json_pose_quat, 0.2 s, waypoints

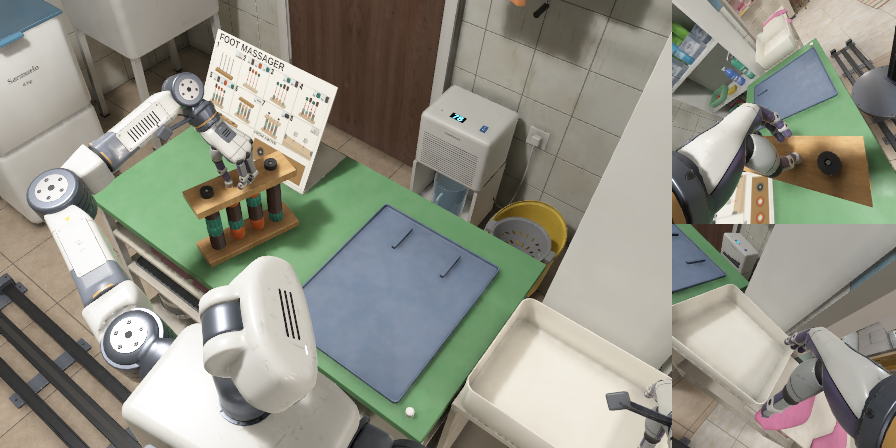R 353 -519 272, 0 0 -100, 100 0 0, 96, tips 15 -12 123, 21 106 124, 4 106 125, -13 107 122, -28 104 102. L 523 376 229, 0 0 -100, -5 100 0, 25, tips 14 -26 124, 23 -66 125, 6 -66 125, -10 -41 66, -22 -39 59. Base. Camera -203 -269 1186, 57 31 -76, 48 -88 0
{"right": {"position": [0.353, -0.519, 0.272], "rotation": [0.000, 0.707, 0.707, 0.001], "gripper": 0.096, "thumb": [0.015, -0.012, 0.123], "index": [0.021, 0.106, 0.124], "middle": [0.004, 0.106, 0.125], "ring": [-0.013, 0.107, 0.122], "little": [-0.028, 0.104, 0.102]}, "left": {"position": [0.523, 0.376, 0.229], "rotation": [0.001, -0.025, 1.000, 0.002], "gripper": 0.025, "thumb": [0.014, -0.026, 0.124], "index": [0.023, -0.066, 0.125], "middle": [0.006, -0.066, 0.125], "ring": [-0.010, -0.041, 0.066], "little": [-0.022, -0.039, 0.059]}, "base": [0.000, 0.000, 0.000]}

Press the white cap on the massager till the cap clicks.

{"right": {"position": [0.354, -0.518, 0.272], "rotation": [0.000, 0.707, 0.707, 0.000]}, "left": {"position": [0.523, 0.378, 0.225], "rotation": [-0.002, -0.024, 1.000, 0.000], "gripper": 0.024, "thumb": [0.014, -0.027, 0.124], "index": [0.023, -0.067, 0.125], "ring": [-0.010, -0.041, 0.065], "little": [-0.021, -0.039, 0.059]}}
